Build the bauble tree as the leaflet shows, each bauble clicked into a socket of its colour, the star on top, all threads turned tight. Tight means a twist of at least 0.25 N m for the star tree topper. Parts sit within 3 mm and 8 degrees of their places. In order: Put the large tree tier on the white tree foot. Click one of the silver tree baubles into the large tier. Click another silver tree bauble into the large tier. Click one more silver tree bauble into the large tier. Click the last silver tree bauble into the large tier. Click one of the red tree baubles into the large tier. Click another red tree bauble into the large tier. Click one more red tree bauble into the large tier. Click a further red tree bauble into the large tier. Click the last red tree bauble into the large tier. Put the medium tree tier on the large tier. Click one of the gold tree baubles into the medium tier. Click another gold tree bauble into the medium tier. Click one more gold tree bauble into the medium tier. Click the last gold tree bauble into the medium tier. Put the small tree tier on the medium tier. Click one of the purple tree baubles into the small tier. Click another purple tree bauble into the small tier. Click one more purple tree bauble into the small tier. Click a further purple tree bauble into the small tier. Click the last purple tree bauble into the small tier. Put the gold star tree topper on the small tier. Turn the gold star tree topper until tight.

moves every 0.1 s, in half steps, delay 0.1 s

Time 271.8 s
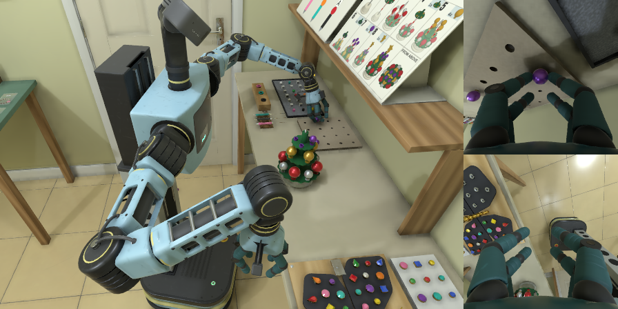C541 R514651333500600500402500518032t519476631i519524631m481523631r481476631e446629321 L598697536536589471563500578021t519518632i519481632m481483631r481517631e506628568

L500498500t500493497i500513495m500509496r500491496
L500486500t500490495i500518492m500514494r500486494
L498472499i500517493
L498466499t500488496i500519493m500509497r500491497
L495466496500502500500r500495498
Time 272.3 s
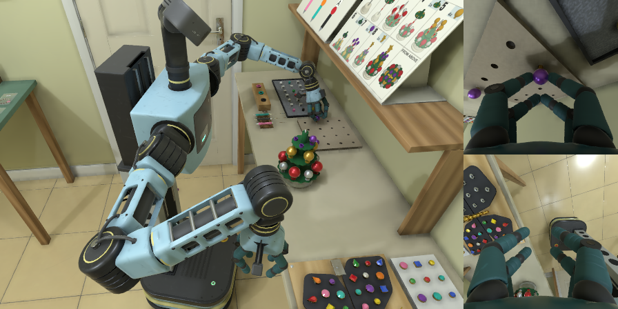C541 R514651333500600500402500518032t519476631i519524631m481523631r481476631e446629321 L599694536536589471563500578019t519518630i519482631m481493626r481506626e505628568

L491452476497506497500
L481432448494512493500
L474418415491518490500
L465416391490526489500
L461420374489530491500
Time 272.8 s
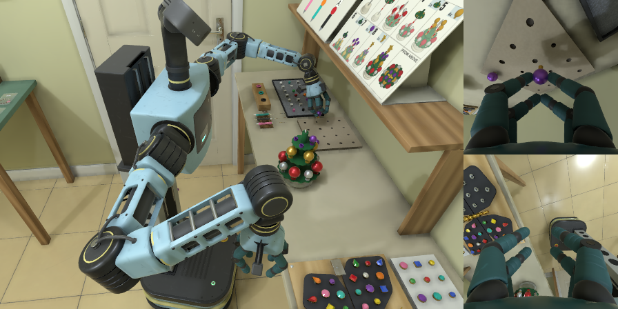C541 R514651333500600500402500518032t519476631i519524631m481523631r481476631e446629321 L596683528538586466567499574019t519517630i519482631m481494627r481506627e503627569

L460426367489534491500
Re501500498 L460428365488538493500e522482490
L461426363490540493500
L461424363491542496500
L459424362493546497500
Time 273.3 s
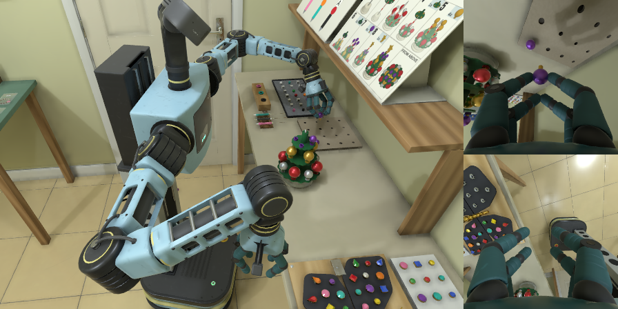C541 R514651333500600500402500518032t519476631i519524631m481523631r481476631e446629321 L589669504534582453581499558019t519517630i519482631m481494627r481506627e504625568

L459424364494548499500
L459424364496550498500
L457426368497552501500e570460445
L453428366500556500500
L448428368500560500500
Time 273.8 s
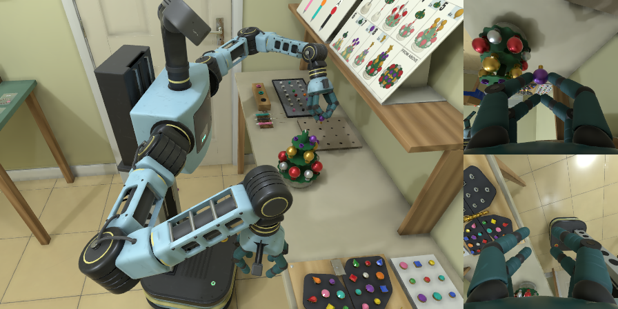C541 R514651333500600500402500518032t519476631i519524631m481523631r481476631e446629321 L580653474515580442597500526019t519517630i519482631m481494627r481506627e516619561

L439432369502566501500
L426444374506576501500
L416458383512584498500
L414480408518584495500
L418500438518578493500
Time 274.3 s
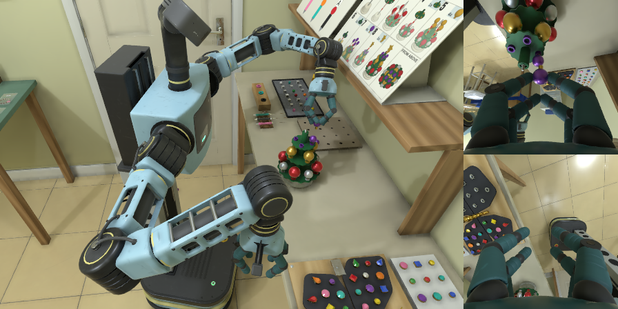C541 R514651333500600500402500518032t519476631i519524631m481523631r481476631e446629321 L566641448486583446597500476019t519517630i519482631m481494627r481506627e531611543

L436510468517560492500
L455514487511542494500
L475510498506524496500
hold
hold
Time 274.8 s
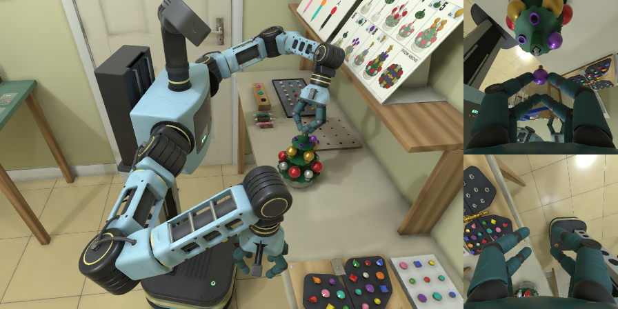C541 R514651333500600500402500518032t519476631i519524631m481523631r481476631e446629321 L556643442474588461583500444019t519517630i519482631m481494627r481506627e537609532

hold
hold
hold
L498498504
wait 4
L498500504
hold
hold
L498520504504500502500
L497538503508500501500
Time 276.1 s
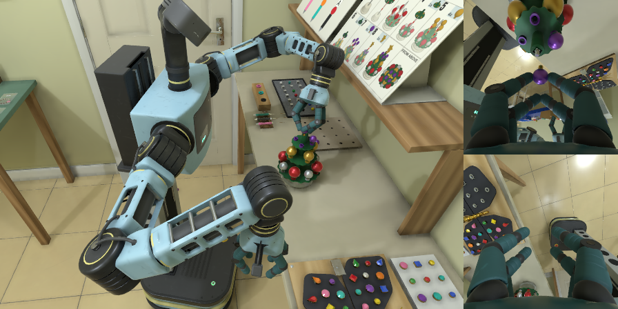C541 R514651333500600500402500518032t519476631i519524631m481523631r481476631e446629321 L555643442474588461582500443019t519517630i519482631m481494627r481506627e537609532

L497550503508500501500e506508492
L497548501506500501500e504508495
L499540502e503508497
L498532504502500501500
L498522504
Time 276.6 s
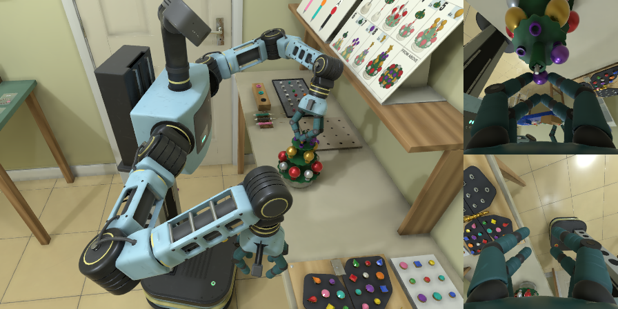C541 R514651333500600500402500518032t519476631i519524631m481523631r481476631e446629321 L555652442473590465582503443019t519517630i519482631m481494627r481506627e538611531

L498516504
hold
hold
hold
hold
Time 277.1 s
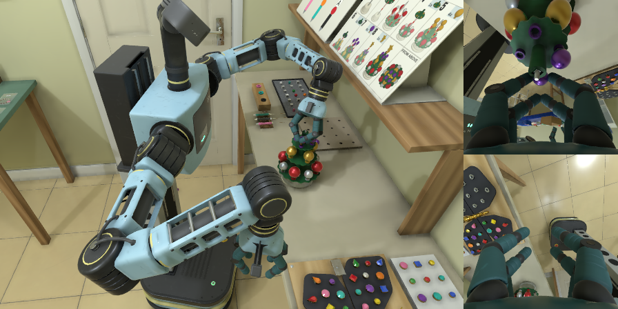C541 R514651333500600500402500518032t519476631i519524631m481523631r481476631e446629321 L555654443473590466582503443019t519517630i519482631m481494627r481506627e538611531

hold
hold
hold
L499498502
L498490504
L498490506
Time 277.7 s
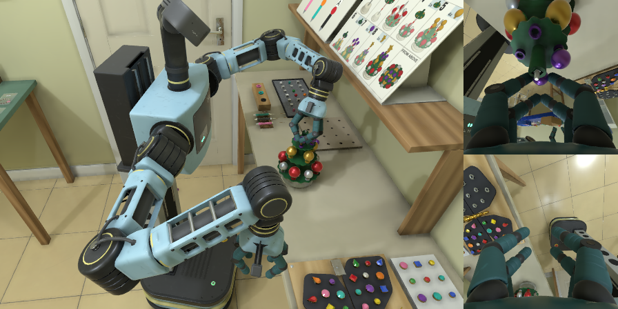C541 R514651333500600500402500518032t519476631i519524631m481523631r481476631e446629321 L555653443473590466582504443019t519517630i519482631m481494627r481506627e538611531

L497492507
L495500507
L496510505t500489497i500520492
L498514504
L498512504
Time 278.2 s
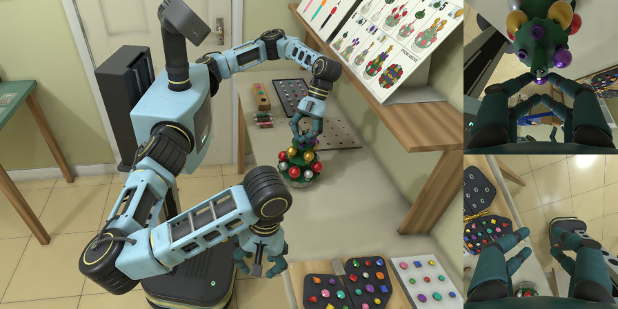C541 R514651333500600500402500518032t519476631i519524631m481523631r481476631e446629321 L555653443472590466582504443019t519517631i519482631m481494627r481506627e538611531

L498510504
hold
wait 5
L499496502
L499482502
L499468502
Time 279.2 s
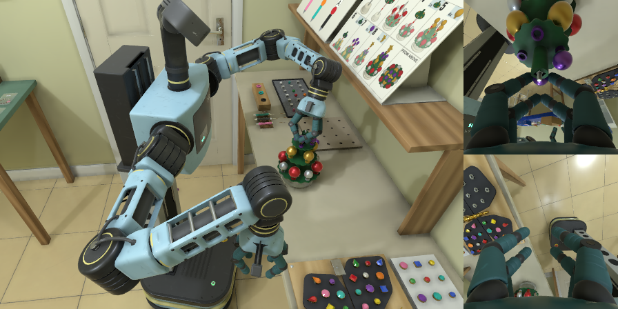C541 R514651333500600500402500518032t519476631i519524631m481523631r481476631e446629321 L555654443473590466582503443019t518517631i519482631m481494627r481506627e538611531

L499456502
L497464503
hold
hold
L499498502
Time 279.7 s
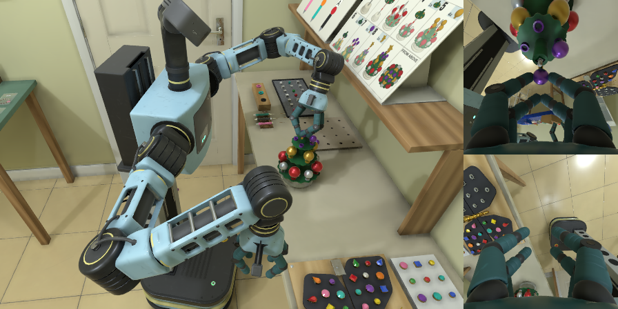C541 R514651333500600500402500518032t519476631i519524631m481523631r481476631e446629321 L555647443472590466582504443019t519518631i519482631m481494627r481506627e537609531

hold
hold
hold
L499512502493500506500
L502524501487500510500
L502532501484500511500
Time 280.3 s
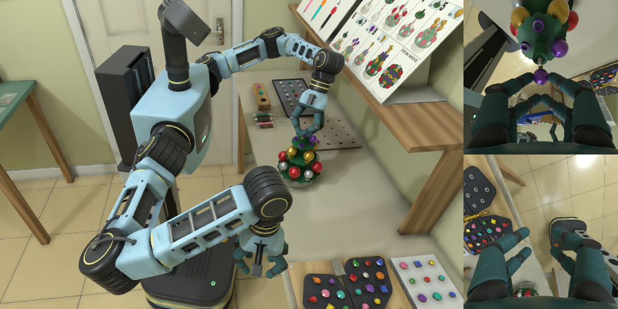C541 R514651333500600500402500518032t519476631i519524631m481523631r481476631e446629321 L555647443472590466582504443019t519518631i519482631m481494627r481506627e537610531

L502530501488500508500
L500524500491500505500
L497518501
L497512501
L499510502
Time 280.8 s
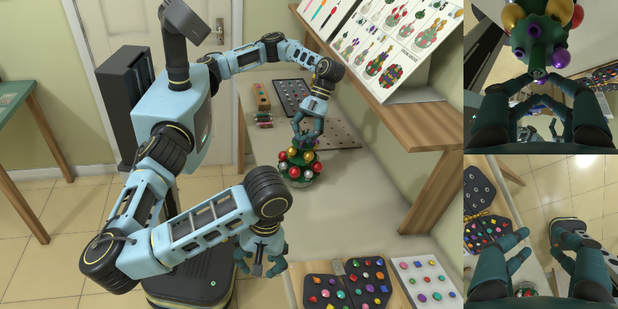C541 R514651333500600500402500518032t519476631i519524631m481523631r481476631e446629321 L555653443467585459582504443019t519518631i519482631m481494627r481506627e538615533

hold
hold
hold
hold
hold
hold
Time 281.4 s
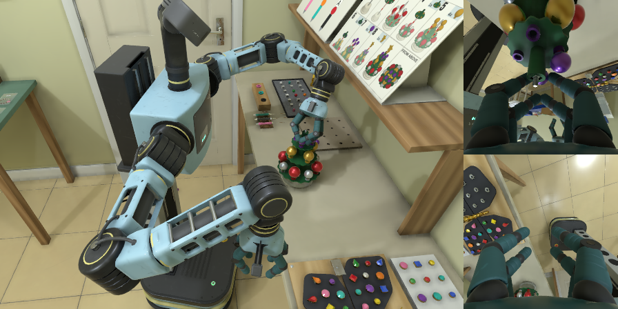C541 R514651333500600500402500518032t519476631i519524631m481523631r481476631e446629321 L555654443467585458582504443019t519518631i519482631m481494627r481506627e538615533

hold
Lt500481492i500529486m500514492r500486492
Lt500472485i500540474m500525482r500475482
Lm500526482r500474482
Lt500471485i500542472m500526481r500474481
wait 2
L497506501
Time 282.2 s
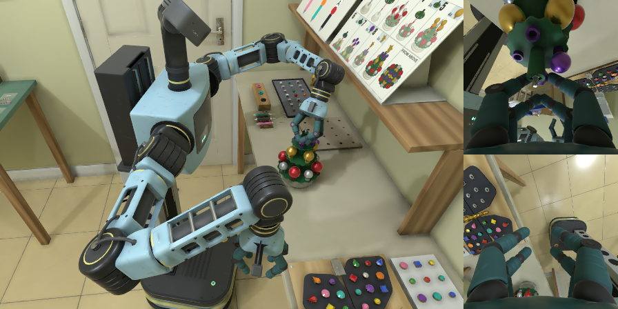C541 R514651333500600500402500518032t519476631i519524631m481523631r481476631e446629321 L555654443467585458582504443018t519516630i519482631m481495626r481505626e538615533

L498512499
L496516498
L496520498
L496520498499500502500
L498516499
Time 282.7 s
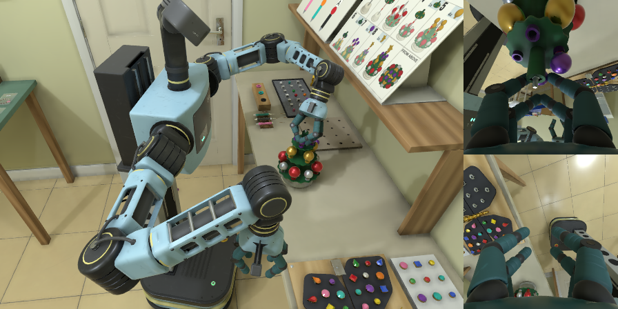C541 R514651333500600500402500518032t519476631i519524631m481523631r481476631e446629321 L555655442467585458582503443018t519516630i519482631m481495626r481505626e538615533

L499508502
L501498503
L501492503
L501488503
L498488504
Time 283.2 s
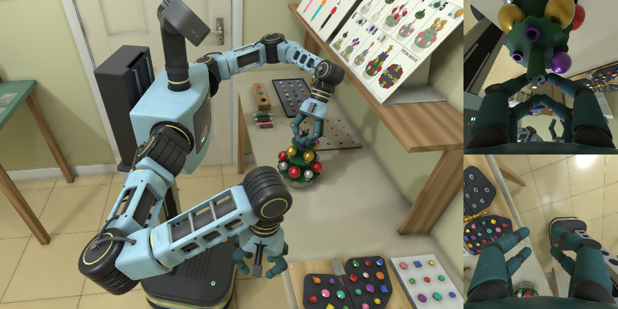C541 R514651333500600500402500518032t519476631i519524631m481523631r481476631e446629321 L556655442467585459582504443018t519516630i519482631m481495626r481505626e538616533

L498490504
hold
hold
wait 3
L499500502t500485494i500524490m500514492r500486492
L499504502t500499500i500499500m500501500r500501500
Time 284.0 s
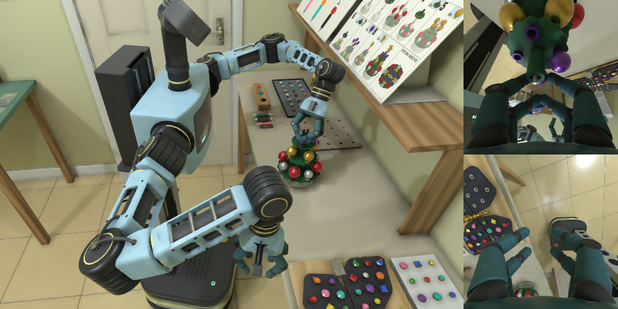C541 R514651333500600500402500518032t519476631i519524631m481523631r481476631e446629321 L556653443466584458582504443018t519516630i519482631m481495626r481505626e538615533

L499506502t500502500i500498500m500498500r500502500
L498506504t500504500i500496499m500496500r500504500
L497504503t500507500i500495499m500490501r500509501
L497498503t500507500i500495499m500487503r500512503
L497480501t500504501i500498500m500487504r500512504
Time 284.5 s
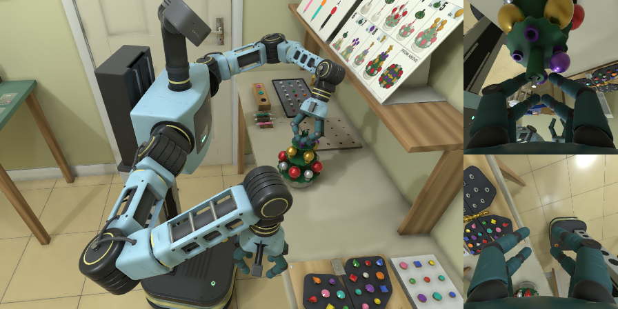C541 R514651333500600500402500518032t519476631i519524631m481523631r481476631e446629321 L556654443466584458582504443026t519520630i519478631m481491627r481509627e538616533

L501456507501500498500m500490503r500509503
L514440532510496491500r500506502e490462502
L529438565522496485500r500504501e483450510
L544470600535500476500
L551512623542512468500m500499500
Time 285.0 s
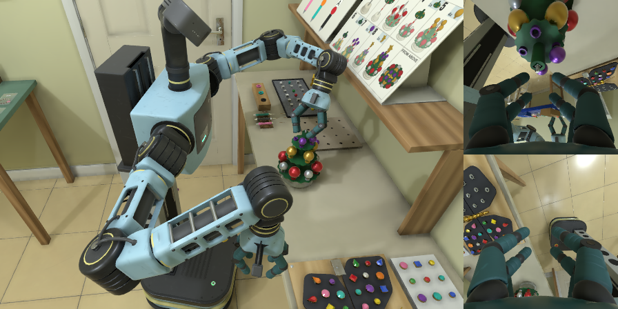C541 R514651333500600500402500518032t519476631i519524631m481523631r481476631e446629321 L558647446470587461583504444033t519524631i519475631m481477631r481522631e537611534

L553560630545530463500
L550592626543546462500
L547614617536562461500
L544626611531572463500
L544630609521580468500
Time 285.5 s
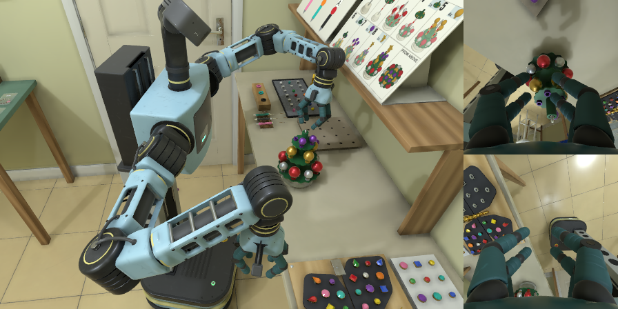C541 R514651333500600500402500518032t519476631i519524631m481523631r481476631e446629321 L569657471488599490571501429033t519524631i519475631m481477631r481523631e533610540

L545628607514582473500
L545614596507576483500e474542545
L540596583501566494500e479532532
L532568562499550502500e491526516
L523546543498536504500e497520507
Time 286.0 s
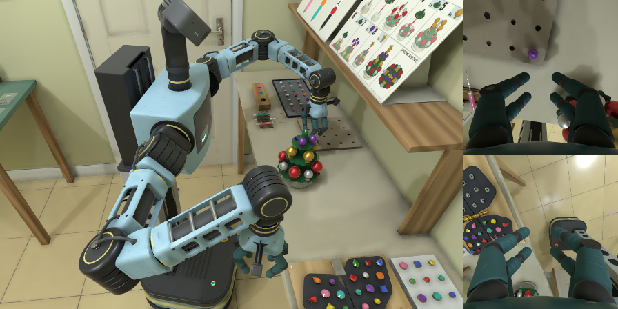C541 R514651333500600500402500518032t519476631i519524631m481523631r481476631e446629321 L578679489502600501530500405032t519524631i519475631m481477631r481523631e529619549

L513524525498520504500e503510499
hold
hold
hold
hold
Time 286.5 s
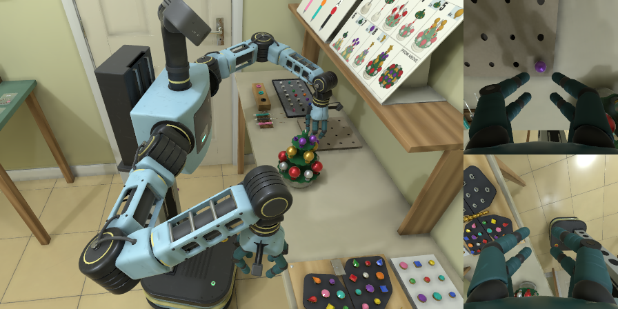C541 R514651333500600500402500518032t519476631i519524631m481523631r481476631e446629321 L582687496500600500510500401032t519524631i519475631m481477631r481523631e528621550

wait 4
L498500499
hold
hold
hold
L500520500t500502499i500498500m500497500r500503500
L500540500503502499500
L499554502t500502500
L497554501
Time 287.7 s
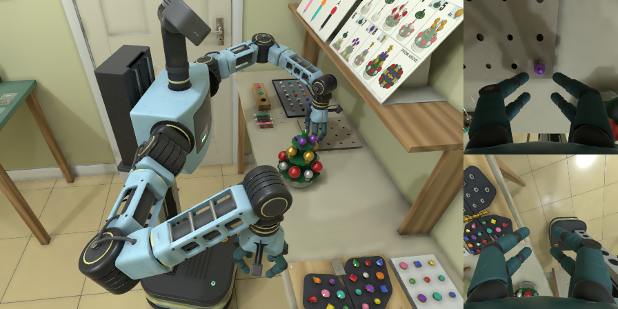C541 R514651333500600500402500518032t519476631i519524631m481523631r481476631e446629321 L582691496500600500510500400035t519526631i519474631m481474631r481525631e528622550

L497542501
L497530501
L497516501
hold
hold
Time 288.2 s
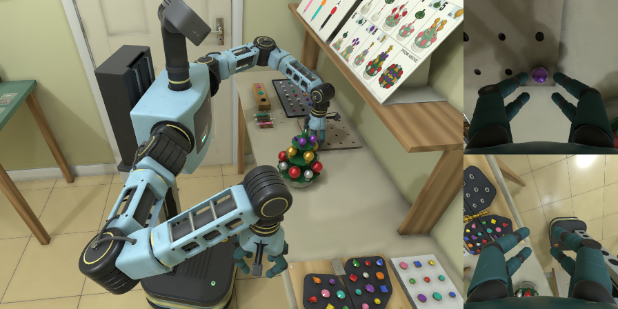C541 R514651333500600500402500518032t519476631i519524631m481523631r481476631e446629321 L582698496500600501509501400037t519526631i519474631m481474631r481526631e529625549

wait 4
L500500500t500488500i500511500m500511500r500489500
L500502500
Lt500488500i500512500m500511500r500488500
L497500501t500499500i500499500m500504500r500495500
Li500499499m500504500r500496500
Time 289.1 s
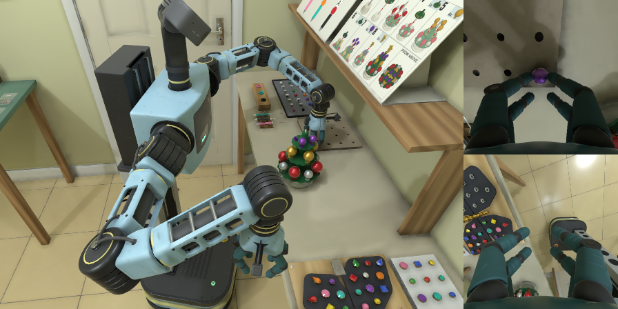C541 R514651333500600500402500518032t519476631i519524631m481523631r481476631e446629321 L582698496500600501509501400021t519517632i519480632m481483631r481517631e530625549

L499498502t500495498i500507498m500503499r500497499
L499486502t500490496i500515495m500510496r500490496
L499472502t500486495i500521493m500515493r500485493
L497466501t500486495i500521492
L494466498t500487495
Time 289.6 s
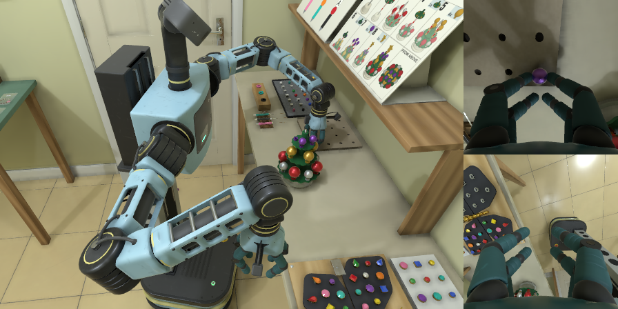C541 R514651333500600500402500518032t519476631i519524631m481523631r481476631e446629321 L582697496500600501509501400019t519516631i519480631m481492628r481507628e529625549

L481448488500506500500m500507497
L464424471499514497500
L442404453499524497500
L424394439501532498500
L415392430501538503500e503458488
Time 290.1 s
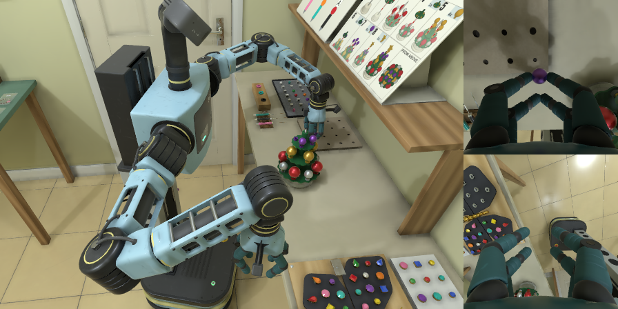C541 R514651333500600500402500518032t519476631i519524631m481523631r481476631e446629321 L578685492502600500503500400019t519516631i519480631m481494627r481506627e528621551

L413390425501540507500e510452476
L415390424500538509500e516448463
L417390420502538510500
L422394414501536507500
L428400405502534505500
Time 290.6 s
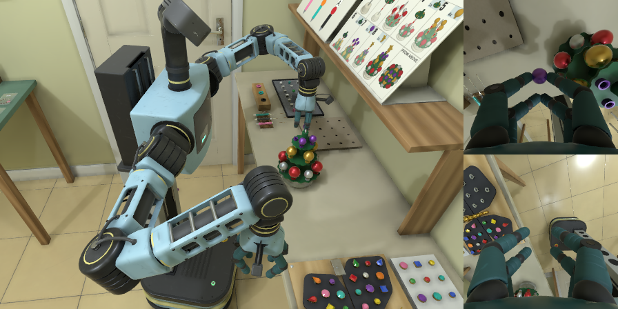C541 R514651333500600500402500518032t519476631i519524631m481523631r481476631e446629321 L561663477500600501478501402019t519516631i519480631m481494627r481506627e529612546

L442414407499528502500
L456432415498522499500
L472452433496514498500
L483470453497508497500
L491484474
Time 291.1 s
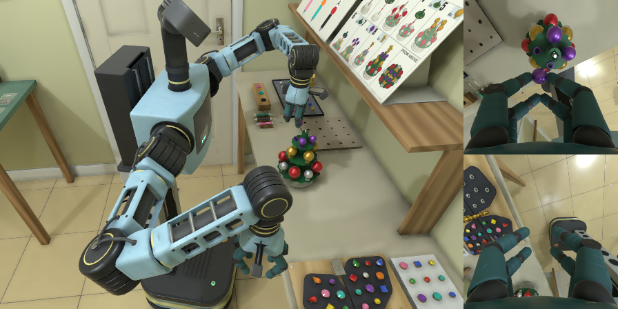C541 R514651333500600500402500518032t519476631i519524631m481523631r481476631e446629321 L550647460499600501460501408019t519516631i519480631m481494627r481506627e534603533

hold
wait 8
L498500504
hold
hold
L497518503
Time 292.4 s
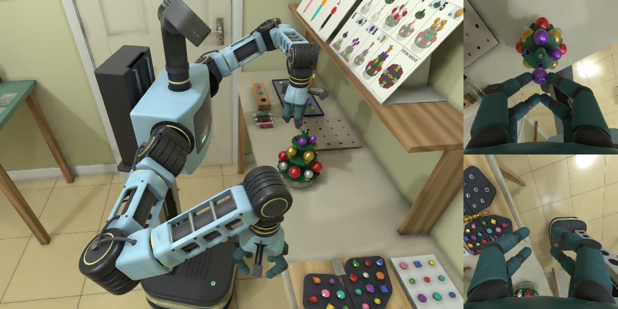C541 R514651333500600500402500518032t519476631i519524631m481523631r481476631e446629321 L549645456500600501459501409019t519516631i519480631m481494627r481506627e535602530

L497536503499500502500
L497548503
L497546503e504514506
L497538503e503508503
L497530503
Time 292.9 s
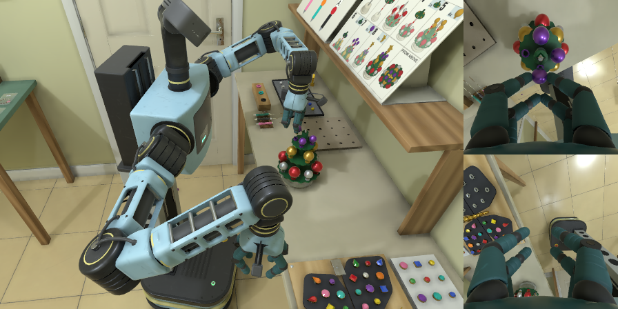C541 R514651333500600500402500518032t519476631i519524631m481523631r481476631e446629321 L549651456499600501459500409019t519516631i519480631m481494627r481506627e535604531

L497522503
L497516501
hold
L499504502
hold
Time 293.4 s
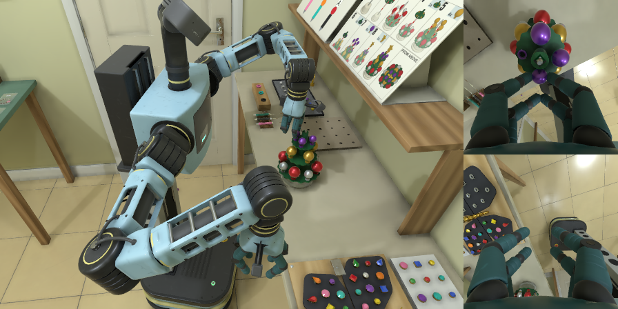C541 R514651333500600500402500518032t519476631i519524631m481523631r481476631e446629321 L549656456499600500459500409019t519516631i519480631m481494627r481506627e536605531

L498500504
hold
hold
hold
Lt500481492i500532485m500516491r500483491
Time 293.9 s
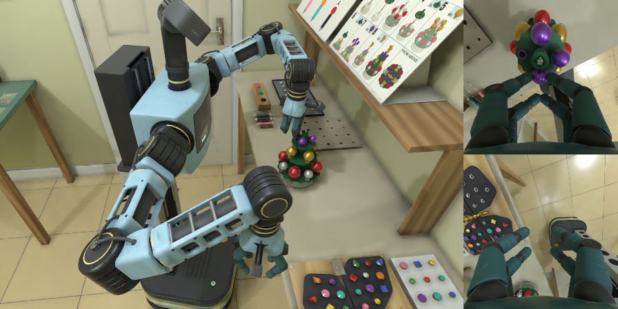C541 R514651333500600500402500518032t519476631i519524631m481523631r481476631e446629321 L549656456500600500459500409019t519515631i519480631m481494627r481506627e536605532

Lt500473486i500542473m500527481r500473480
Lt500472485i500543472m500528480r500472479
L499502502
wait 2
L497506501
L497512501
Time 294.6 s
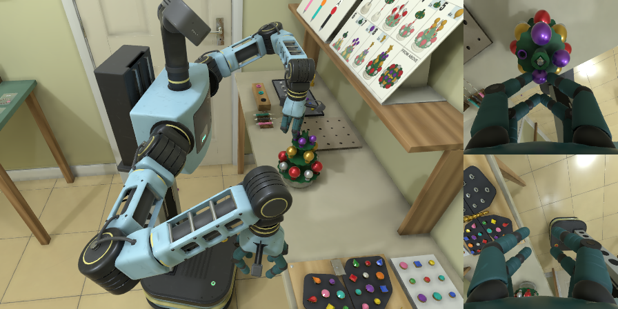C541 R514651333500600500402500518032t519476631i519524631m481523631r481476631e446629321 L549656456500600500459500409018t519515631i519481631m481495627r481504627e536605532

L497518501
L497522501
hold
L499516502t500472484
L499508502
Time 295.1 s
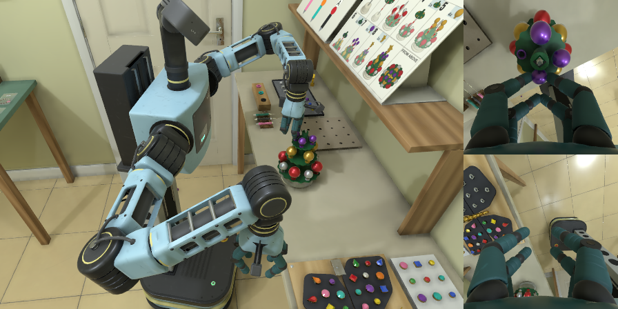C541 R514651333500600500402500518032t519476631i519524631m481523631r481476631e446629321 L549657456501600500459500409017t519514630i519481631m481495627r481504627e536606532

L499498502
L499492502
L499488502
L499488502
L497490503
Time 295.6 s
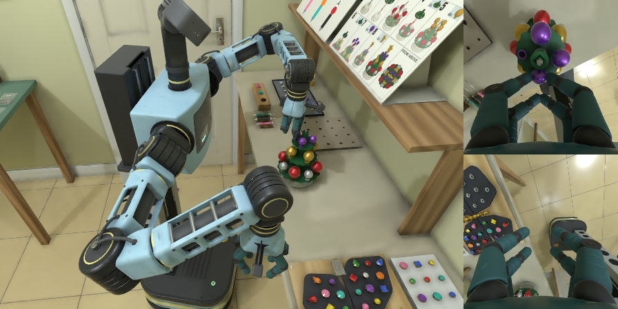C541 R514651333500600500402500518032t519476631i519524631m481523631r481476631e446629321 L549656456500600500459500409017t519514630i519481631m481495627r481504627e536606531

hold
hold
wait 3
L499502502t500485494i500524490m500515491r500485491
L499504502t499500500i500501500m500499500r500499500
L499506502t500502500i500498500m500498500r500502500
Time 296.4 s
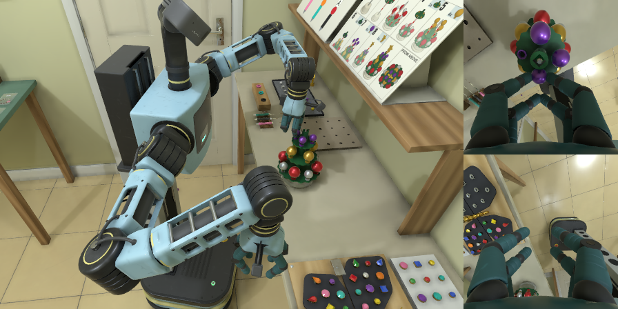C541 R514651333500600500402500518032t519476631i519524631m481523631r481476631e446629321 L549655456499600500459500409018t519514630i519480631m481495627r481505627e536605531

L497506501t500504500i500496500m500496500r500504500
Lt500507500i500494499m500490501r500512501
L497500503t500509500i500494499m500488502r500514502
L498482504t500505501i500498500m500488503r500513503
L499462508i500502500m500491503r500509503
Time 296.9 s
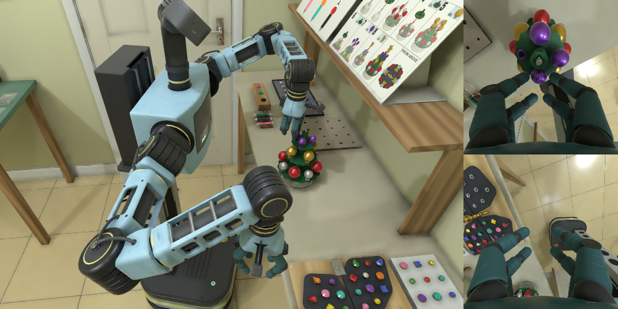C541 R514651333500600500402500518032t519476631i519524631m481523631r481476631e446629321 L549656456499600500459500409031t519522630i519474631m481486628r481514628e536606531

L498450534500496500500
L497452568498492499500r500503501
L498472606498484499500m500498500r500502500
L500498631500476500500e439522606
L503518643500472500500
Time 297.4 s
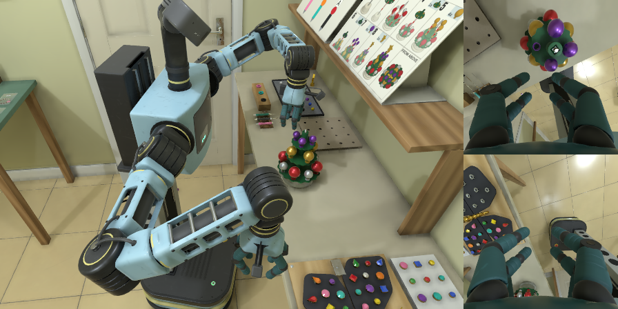C541 R514651332500600500402500518032t519476631i519524631m481523631r481476631e446629321 L549649464500600499462499407032t519524631i519476631m481477631r481523631e532605539

L504530641502470501500
L505530624502474501500
L504526602502478501500
L502518566
L500508535502492501500
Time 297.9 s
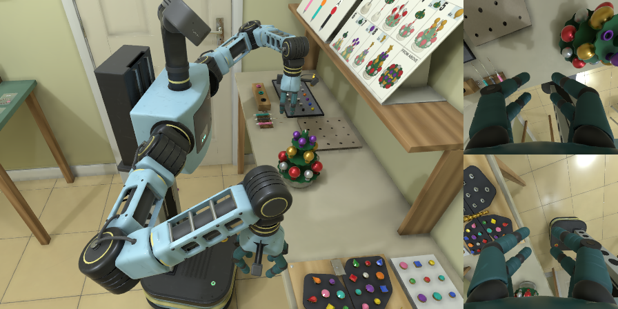C541 R514651333500600500402500518032t519476631i519524631m481523631r481476631e446629321 L550653490500600499480499402032t519524631i519476631m481476631r481524631e518613558

hold
hold
L497500501
hold
B498501502
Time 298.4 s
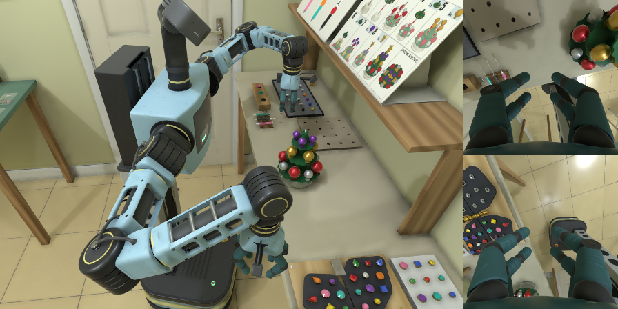C541 R514651333500600500402500518032t519476631i519524631m481523631r481476631e446629321 L550654494500600500483499401032t519524631i519476631m481476631r481524631e515614561

B494505509
B486511520
B478517532
B470522542
B464527551
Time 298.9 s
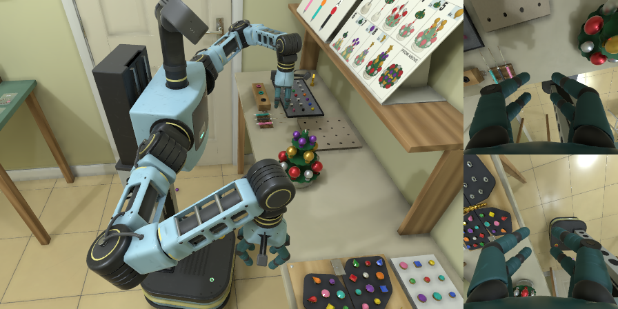C541 R516651340499600500401499513032t519476631i519524631m481523631r481476631e448629326 L544654503499600500488500401032t519524631i519476631m481476631r481524631e505614569

B458531559
B452535567
B447538574
B444540579
B441541582
